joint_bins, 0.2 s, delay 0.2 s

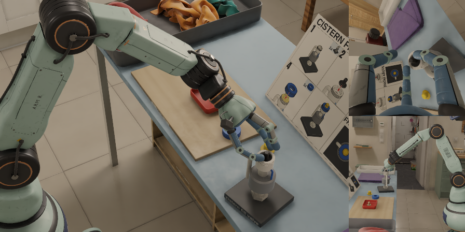R joints 4 12 108 -78 45 -63, 526 -218 193, 38 -73 -56, -25 51 -83, 37, tips 0 -30 147, 21 11 147, -22 12 147. Torso joints 160. Base. Camera -10 -906 1131, 28 66 -70, 91 -40 -1

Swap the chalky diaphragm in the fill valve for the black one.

123 126 113 162 135 112 90 128 128 128 128 128 128 128 128 128 128 128 128 128
